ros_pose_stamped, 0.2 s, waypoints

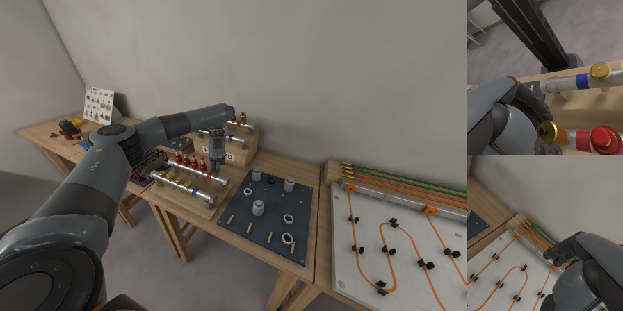R 401 -364 403, -1 0 -100, 100 0 -1, 96, tips 17 -13 122, 29 106 123, 6 107 125, -18 107 121. L 597 309 136, 16 11 -98, 84 50 20, 28, tips 17 -23 123, 25 -68 125, 6 -68 125, -14 -43 56. Base. Head 22 36. Camera 131 33 575, 75 30 -58, 37 -93 0
right_pose: {position: {x: 0.4010, y: -0.3645, z: 0.4034}, orientation: {x: -0.707, y: -0.707, z: 0.003, w: 0.002}}
right_gripper: {position: 0.0960}
right_thumb: {thumb_x: 0.0169, thumb_y: -0.0127, thumb_z: 0.1219}
right_index: {index_x: 0.0291, index_y: 0.1060, index_z: 0.1235}
right_middle: {middle_x: 0.0056, middle_y: 0.1070, middle_z: 0.1246}
right_ring: {ring_x: -0.0180, ring_y: 0.1068, ring_z: 0.1211}
left_pose: {position: {x: 0.5966, y: 0.3089, z: 0.1363}, orientation: {x: 0.492, y: 0.865, z: 0.088, w: 0.044}}
left_gripper: {position: 0.0281}
left_thumb: {thumb_x: 0.0175, thumb_y: -0.0234, thumb_z: 0.1233}
left_index: {index_x: 0.0255, index_y: -0.0684, index_z: 0.1246}
left_middle: {middle_x: 0.0056, middle_y: -0.0676, middle_z: 0.1251}
left_ring: {ring_x: -0.0136, ring_y: -0.0429, ring_z: 0.0561}
base: {forward: 0.0000, left: 0.0000, turn_left: 0.000}
head: {pan: 0.384, tilt: 0.621}

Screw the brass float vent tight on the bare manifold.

right_pose: {position: {x: 0.4011, y: -0.3647, z: 0.4033}, orientation: {x: -0.707, y: -0.707, z: 0.003, w: 0.002}}
left_pose: {position: {x: 0.5972, y: 0.3088, z: 0.1362}, orientation: {x: 0.288, y: 0.952, z: 0.099, w: 0.026}}
left_gripper: {position: 0.0320}
left_thumb: {thumb_x: 0.0184, thumb_y: -0.0203, thumb_z: 0.1233}
left_index: {index_x: 0.0255, index_y: -0.0699, index_z: 0.1245}
left_middle: {middle_x: 0.0056, middle_y: -0.0710, middle_z: 0.1250}
left_ring: {ring_x: -0.0135, ring_y: -0.0429, ring_z: 0.0560}
base: {forward: 0.0001, left: 0.0000, turn_left: 0.000}
